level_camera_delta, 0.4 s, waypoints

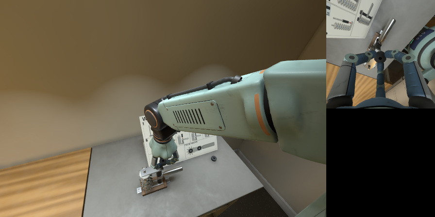R 1 466 249, 1 100 0, 32 0 -95, 23, tips 0 -19 146, 16 10 145, -17 10 146. Base. Camera 1534, 0 63 78, 100 0 0

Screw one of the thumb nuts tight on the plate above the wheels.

R436483481499467501485t500514493i483490490m517488490 B500500500
